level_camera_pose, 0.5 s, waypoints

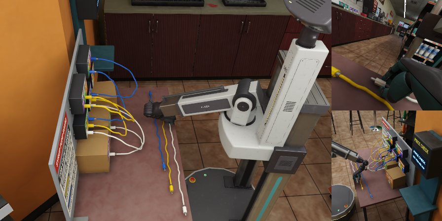R 101 1327 1397, 9 93 36, 98 -14 12, 14, tips 16 32 122, 24 62 123, 6 62 123, -9 31 79, -18 32 70. Base. Camera 2095, 4 66 75, 100 -6 0
R525832599509593536598486512014t500500500i500500500m500500500r500500500l500500500 B500500500

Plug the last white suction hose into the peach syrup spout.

R525832599509593536598486512000t500515495i499495499m500492498r500499496l501499497
